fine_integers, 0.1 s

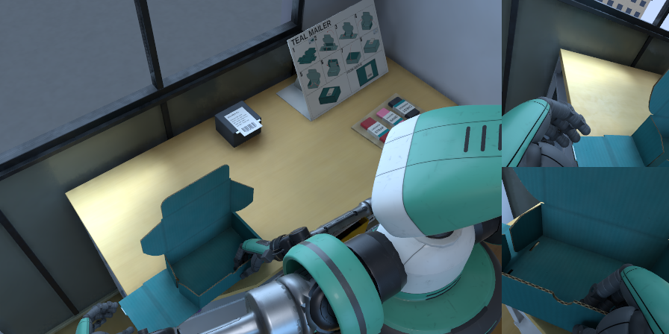R 311 225 38, -13 51 -85, 98 20 -3, 0, tips 15 41 123, 22 53 124, 4 53 124, -12 54 119, -27 52 109. L 325 550 105, 15 -83 -54, -98 -19 3, 60, tips 15 -9 124, 21 -84 125, 4 -84 125, -12 -85 122, -27 -87 109. Base. Camera -189 484 1205, 54 -31 -78, -50 -86 0
31088,22533,3792,-16944,-20517,-4516,0,1519,4087,12302,2209,5293,12420,371,5334,12422,-1172,5358,11945,-2694,5215,10898,32545,54973,10503,17985,-14526,9523,5967,1482,-944,12430,2144,-8414,12521,357,-8408,12543,-1246,-8504,12158,-2738,-8687,10939,0,0,0

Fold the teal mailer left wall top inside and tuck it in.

31012,22313,4108,-16716,-20018,-4845,0,1597,6611,11094,1995,3804,11699,486,4585,12081,-1191,5127,11891,-2629,4956,10801,32584,55929,8987,18148,-14200,9899,5973,1467,-916,12428,2147,-8394,12521,353,-8462,12537,-1249,-8485,12157,-2751,-8764,10938,6,5,3
